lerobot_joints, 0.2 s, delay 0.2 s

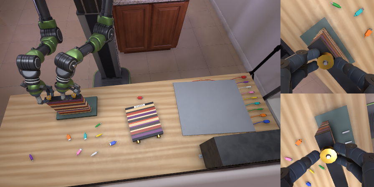R joints -4 21 97 -9 -79 -167, 640 -203 1129, 0 0 -100, -98 19 0, 23, tips 0 -21 144, 12 19 147, -12 20 146. L joints -26 30 82 9 -73 167, 635 -64 1128, 0 0 -100, 78 -62 0, 24, tips 0 20 145, 12 -21 146, -12 -21 146. Torso joints 824. Base. Camera 1074 296 1923, -47 3 -88, 7 100 0
{"right_j1.pos": -3.6, "right_j2.pos": 20.7, "right_j3.pos": 96.9, "right_j4.pos": -9.2, "right_j5.pos": -78.7, "right_j6.pos": -167.0, "right_grip.pos": 18, "right_thumb_x.pos": 0.0, "right_thumb_y.pos": -20.5, "right_thumb_z.pos": 144.4, "right_index_x.pos": 11.5, "right_index_y.pos": 19.1, "right_index_z.pos": 146.5, "right_middle_x.pos": -11.5, "right_middle_y.pos": 20.3, "right_middle_z.pos": 146.3, "left_j1.pos": -25.8, "left_j2.pos": 29.9, "left_j3.pos": 82.1, "left_j4.pos": 8.7, "left_j5.pos": -72.9, "left_j6.pos": 167.5, "left_grip.pos": 19, "left_thumb_x.pos": 0.0, "left_thumb_y.pos": 20.2, "left_thumb_z.pos": 144.8, "left_index_x.pos": 11.5, "left_index_y.pos": -21.1, "left_index_z.pos": 146.2, "left_middle_x.pos": -11.5, "left_middle_y.pos": -21.0, "left_middle_z.pos": 146.4, "t1.pos": 823.8, "forward.pos": 0.0, "left.pos": 0.0, "turn_left.pos": 0.0}

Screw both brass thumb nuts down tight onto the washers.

{"right_j1.pos": -3.6, "right_j2.pos": 20.8, "right_j3.pos": 96.8, "right_j4.pos": -9.2, "right_j5.pos": -78.7, "right_j6.pos": -167.0, "right_grip.pos": 15, "right_thumb_x.pos": 0.0, "right_thumb_y.pos": -18.4, "right_thumb_z.pos": 145.4, "right_index_x.pos": 11.5, "right_index_y.pos": 17.1, "right_index_z.pos": 146.8, "right_middle_x.pos": -11.5, "right_middle_y.pos": 16.4, "right_middle_z.pos": 146.3, "left_j1.pos": -25.8, "left_j2.pos": 29.9, "left_j3.pos": 82.2, "left_j4.pos": 8.1, "left_j5.pos": -72.8, "left_j6.pos": 168.1, "left_grip.pos": 14, "left_thumb_x.pos": 0.0, "left_thumb_y.pos": 17.1, "left_thumb_z.pos": 144.8, "left_index_x.pos": 11.5, "left_index_y.pos": -17.4, "left_index_z.pos": 146.2, "left_middle_x.pos": -11.5, "left_middle_y.pos": -17.0, "left_middle_z.pos": 146.4, "t1.pos": 823.8, "forward.pos": 0.0, "left.pos": -0.1, "turn_left.pos": 0.0}
